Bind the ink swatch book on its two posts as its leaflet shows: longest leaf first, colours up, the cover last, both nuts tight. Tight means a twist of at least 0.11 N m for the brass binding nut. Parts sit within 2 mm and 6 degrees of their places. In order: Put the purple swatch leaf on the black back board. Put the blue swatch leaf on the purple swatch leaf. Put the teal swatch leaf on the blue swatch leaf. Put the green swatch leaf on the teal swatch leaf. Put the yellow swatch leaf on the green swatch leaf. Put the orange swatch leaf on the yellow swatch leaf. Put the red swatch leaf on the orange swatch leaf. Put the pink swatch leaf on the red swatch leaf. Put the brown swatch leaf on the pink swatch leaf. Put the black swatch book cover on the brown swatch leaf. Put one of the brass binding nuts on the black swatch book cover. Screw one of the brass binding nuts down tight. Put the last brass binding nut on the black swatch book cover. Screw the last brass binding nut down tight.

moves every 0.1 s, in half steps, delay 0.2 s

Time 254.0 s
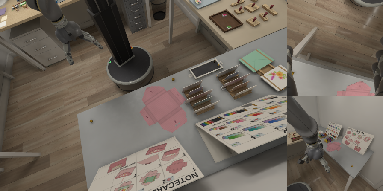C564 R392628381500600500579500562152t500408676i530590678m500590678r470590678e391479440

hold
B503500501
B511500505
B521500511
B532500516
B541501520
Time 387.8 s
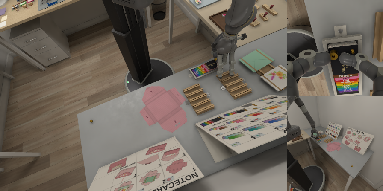C564 R580672381500600501528501404014t500480658i530624657m500517661r470623658e560513415

R501500501501386499500
R500500500501386499500
R499500501500386497500
R500500503501388499500
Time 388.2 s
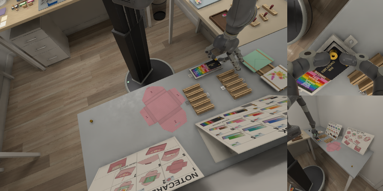C564 R580672381500600501592501461014t500480658i530625657m500517661r470623658e556511407

R500498503500388500500
R499500501499386499500
R499500501500386497500
R497500500501388499500
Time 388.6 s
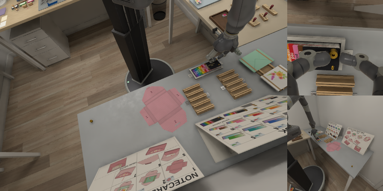C564 R580672382500600501589500547014t500480658i530625657m500517661r470623658e552510399

R497500500500388500500
R499500501499386499500
R499500501499386499500e483502474
R499500499501388499500
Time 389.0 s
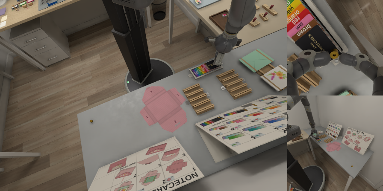C564 R580672382500600501520499598014t500480658i530625657m500517661r470623658e547510392

R499500499501396499500e479506470
R499500496499436499500
hold
R501498501500498500500
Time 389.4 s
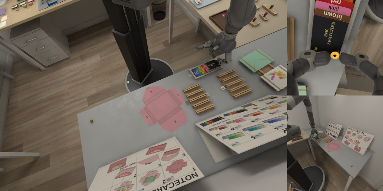C564 R580672382500600501443499582014t500480658i530625657m500517661r470623658e543511385

R500500500
hold
R500500500500502500500t500505500m500495500
R501500501500504500500m500494500
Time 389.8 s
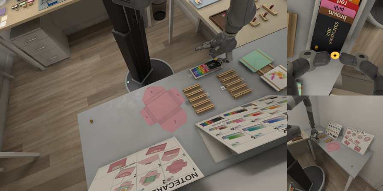C564 R580672382500600501440500580014t500480658i530625657m500517661r470623658e543511385

R500502500500504500500t500505500
R500502500500504500500t500501500m500499499
R500502500500506500500t500501498i500498501m500496497r500500499
R500502500500508500500t500502498i500493506m500494497r500497503
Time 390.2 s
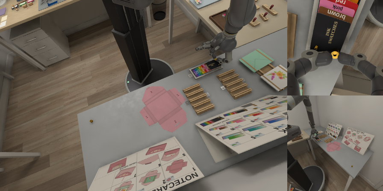C564 R580672382500600501442500581008t500483659i530625657m500514661r470623658e543511385

R500502500500518500500i500493506r500494505
R500500500500556500500i500492506m500495498r500495504
R501500501501594501500i500492506r500495504
R503500500501610501500i500492506r500495504
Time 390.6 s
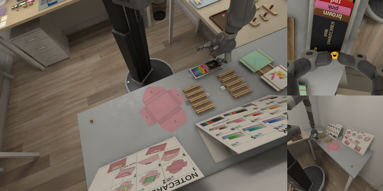C564 R580672382500600501454500589008t500483658i530618662m500514660r470618663e543511386

R503500500500614503500i500492505
R503500500499614501500i500493504r500498501
R503500500499612501500
R501500499501612501500t500503498i500497502
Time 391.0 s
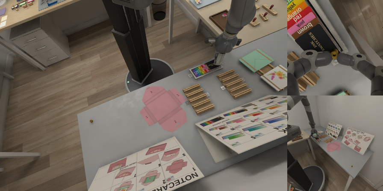C564 R580672382500600501546499589007t500482658i530607670m500513660r470613667e548510394

R501500499501612501500
R501500499500612503500e522502537
R500500500499612501500
R501500501499612501500
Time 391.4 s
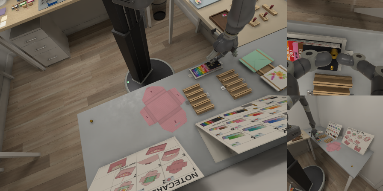C564 R580672381499600501594500533007t500482658i530605671m500513660r470608670e551510398

R500500500500612500500
R501500499500612500500
R500502500500612503500
R500500500500612503500
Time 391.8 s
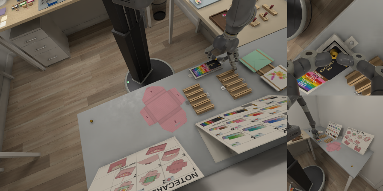C564 R580672381500600501586501449007t500482658i530604672m500512660r470607671e555511405

R500500500500612500500e522512548
R497500500500614500500
R497500500500612503500
R499500501500612503500
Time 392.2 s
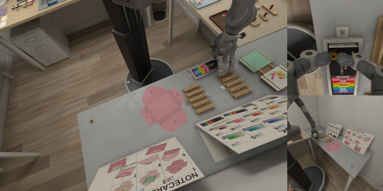C564 R580672381500600502516502401007t500482658i530604672m500512660r470607671e560513415

R499500501499612501500
R499500501499612501500
R499502501499612501500
R500502503500610500500
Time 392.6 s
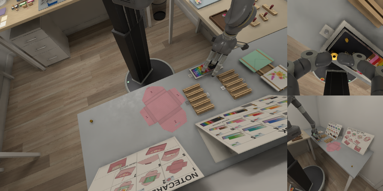C564 R580672381500600502435501424007t500482658i530604672m500513660r470607671e564517427

R500500503500608500500
R501500504500606503500
R501502504500604503500m500496498e512536552
R503500503499602501500e511540554
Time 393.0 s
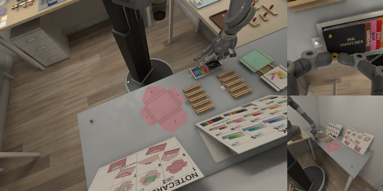C564 R579672381501600501400501499007t500483658i530604672m500514661r470607671e567523437

R503500503500600500500
R501502501500598500500e505532537
R500502500500596503500e506560561
R501500499500588503500e505566562
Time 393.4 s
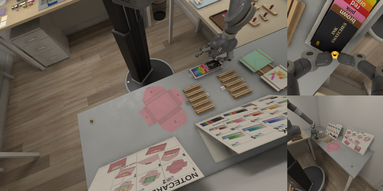C564 R580672382501600501428500570008t500483658i530604672m500514661r470607671e570530447

R501500501499552501500
hold
hold
hold
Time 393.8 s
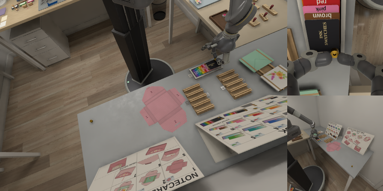C564 R580672382500600500472500596008t500483658i530604672m500514660r470607671e570541458

R500502500500496500500t500501499m500498499r500503498
R499502499501486499500t500499500m500501500r500501500
R497502500501454499500t500498500m500502500e499462462
R496502499500422500500t500497500m500503500e493418418
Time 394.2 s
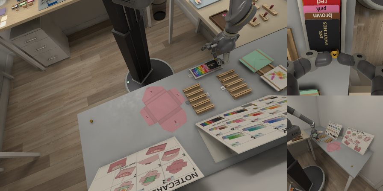C564 R580672382500600501469500595008t500483658i530604672m500514660r470607671e570540458

R499498499499406499500m500503500r500499501e487416412
R500496497500400497500r500501500
R500498500500398500500i500504498m500502500r500502499
R500498500500398500500i500512492m500501500r500510493
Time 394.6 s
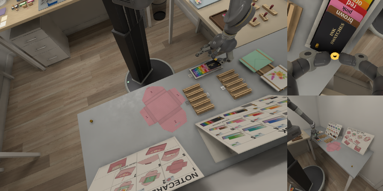C564 R579672382501600501421500561013t500480658i530604672m500517660r470608670e569527444

R500500497500398500500i500515490r500507495
R499500496501394499500t500500501i500514490r500512491
R499500499501390499500i500509493r500509492
R501498499500388497500t500501500i500505496r500509492
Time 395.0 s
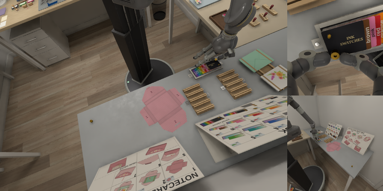C564 R579672382500600501401500486015t500480658i530617663m500518660r470614666e567521434

R501498499500388497500r500505496
R500500497500388500500i500502498r500505496
R501500499500386500500i500502498r500505496
R501500501501386499500i500503497r500503497
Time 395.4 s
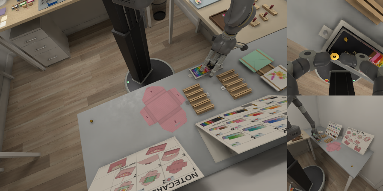C564 R580672381501600501446501416014t500480658i530623659m500518660r470620661e563515422

R500498500501386499500
R500498500501386499500
R501500501501386499500
R501500501500386500500
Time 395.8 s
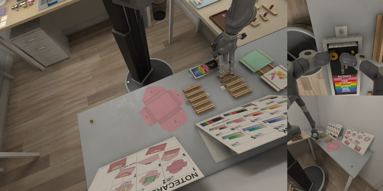C564 R580672381500600501532501405014t500480658i530622659m500518660r470624657e558512411

R500500500500388500500
R501500501501386499500
R501500501501394499500
R500500500499436499500
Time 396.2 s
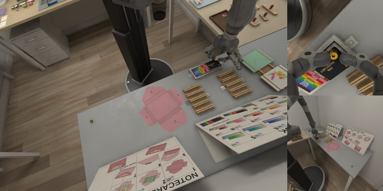C564 R580672381499600501594501465014t500480658i530622659m500518660r470624657e554511403

R500500500500480500500
hold
hold
R500500500500504500500i500503498m500495500
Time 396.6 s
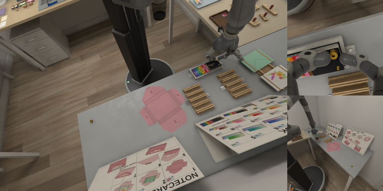C564 R580672381499600501600501505014t500480658i530622659m500518660r470624657e552510399

R499500501500504500500
R497500500500504500500m500494500
R499500499500506500500m500494500
R500500500500510500500m500494500
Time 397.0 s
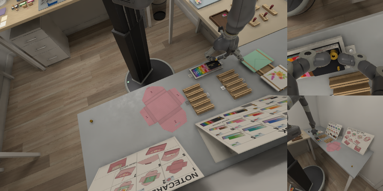C564 R580672382499600501600501503010t500480658i530624658m500514661r470624657e552510399

R499500501500520500500t500503499i500499501m500495497r500498501
R497502500500554500500t500504498i500496503r500496503
R499502499500590500500i500495505r500495504
R499500499500608503500t500504498i500494505m500495497
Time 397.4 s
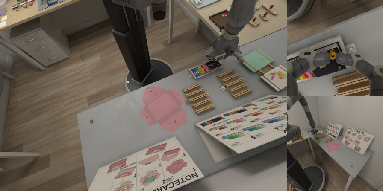C564 R580672382500600501599500488008t500480658i530624657m500511661r470623658e552510400

R499500499500610503500t500505498i500494504m500493497r500497503
R497500500500610500500t500506497i500498502m500492496r500496503
R497500500500610500500m500491495r500495504
R497500500500610503500t500507497i500505496m500490495r500495504e523510547
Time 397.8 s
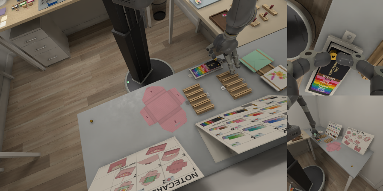C564 R580672381500600502559502420007t500481658i530614666m500511660r470619662e555511406

R499500501500608503500t500507496m500489494r500496503
R497500503499608501500i500501499r500497502
R497500503499608501500t500508496m500488493r500497502
R500500503499608501500
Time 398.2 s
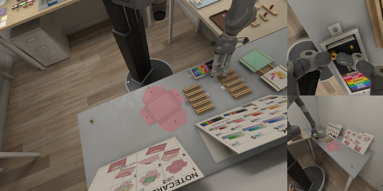C564 R579672381500600502469502405007t500481658i530615665m500512660r470613666e561513417

R500500503500610500500t500509495i500502499m500486492r500498501
R500500503500610500500
R500500503500608503500i500501499m500484491r500498501
R501500504500606503500t500510494m500483490r500498502
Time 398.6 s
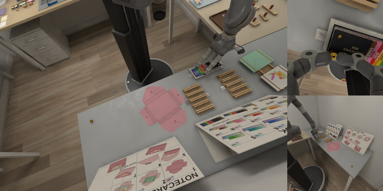C564 R579672381501600502413502451007t500482658i530615665m500512661r470611668e564516425

R503500503499604501500i500497502r500498502
R503502503499604501500t500511493i500496503m500481488r500497502
R503502503499604501500
R503502500500602500500t500511493i500496502m500480488r500498501e512542555
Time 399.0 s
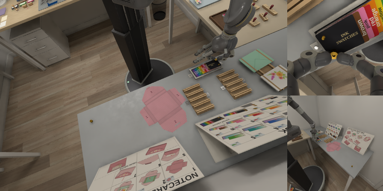C564 R579672382501600501405500531007t500482658i530614666m500512661r470609669e567522436

R503502500501602501500t500512493i500498501m500480487r500498501e511548557
R501502501500600503500t500512492i500497501m500479486r500498501e509566572
R500502500500600503500t500513492i500495503m500478486r500497501e506566564
R501502499499580501500t500514491i500494504m500478485r500498501
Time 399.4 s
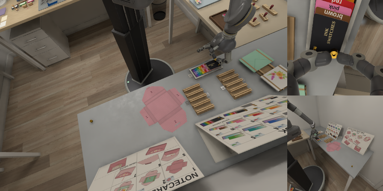C564 R580672382500600501455499589008t500482659i530610668m500513661r470606671e570530448

R499502499500540500500i500494503m500477485r500498501
hold
Rt500515490i500497501m500477484r500498502
hold
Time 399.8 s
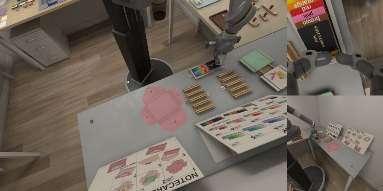C564 R580672382500600501500499600007t500482659i530603672m500512661r470603672e570540457

Rt500509495m500486492r500499501
Rt500501500m500498500r500500499
R500500500500500503500t500498500i500501500m500501500r500501499
Rt500497500m500503500
R499502499500500500500t500496500m500505500
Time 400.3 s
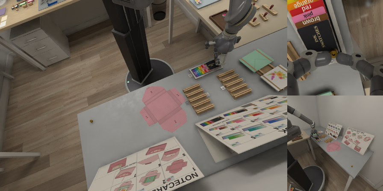C564 R580672382500600501499499600007t500481659i530602673m500512661r470602673e570539457

Rt500494500i500506497m500509500r500506496
R497490500t500498499i500513491m500507499r500514491
R497472500499498499500i500516489m500504499r500515490
R480464491499488499500i500514489r500514490
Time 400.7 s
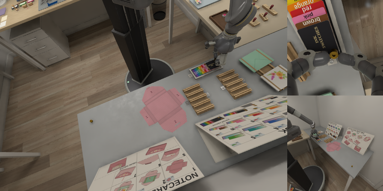C564 R580672382499600501500499600015t500478659i530604672m500516661r470604672e570540457

R444474474500466500500t500501500i500510493r500509493
R417488461500450500500i500506495r500506495
R404496456500444500500e501476441
R402496456500442500500r500502498
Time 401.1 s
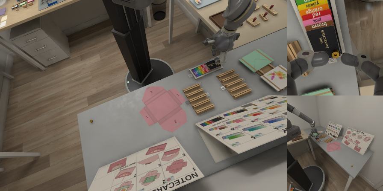C564 R571666378500600500482500598020t500477658i530622659m500520660r470622659e569531451

R403496455500442500500i500501499
R402498453500442500500
R400498455500442500500
R402496456499440501500e490494423
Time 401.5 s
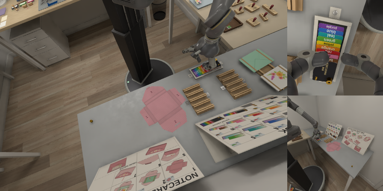C564 R553665370500600500446500584019t500477658i530624657m500520660r470624657e569528439

R402496456499440501500
R402496456500442500500
R400496455500442500500
R402496453499442501500
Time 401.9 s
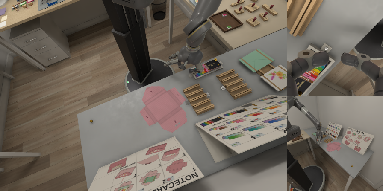C564 R531665360500600500415501552019t500477658i530624657m500520660r470624657e566526420

R404498456499442501500
R402498456500440500500
R402496456500440500500
R402496456499442501500e446508419
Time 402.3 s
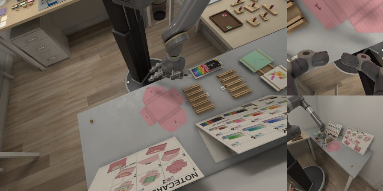C564 R507664349501600500400501504019t500477658i530624657m500520660r470625657e556526394

R403496458499442501500e445510423
R403496455501442501500
R402498453501442501500
R402498456499442501500
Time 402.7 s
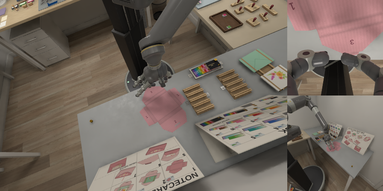C564 R488664340501600500406501465019t500477658i530624657m500520660r470625657e547526380

R403496458497442500500
R403496455499442501500
R402496453500442500500
R402496456500442500500e416506454
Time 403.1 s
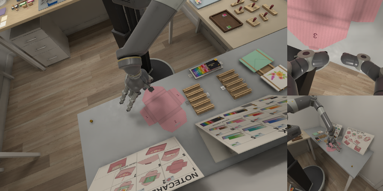C564 R463663329501600500435501424019t500477658i530624657m500520660r470625657e525527361

R403496458499442501500
R403498458499442501500
R403498455499442501500
R403500455500444500500
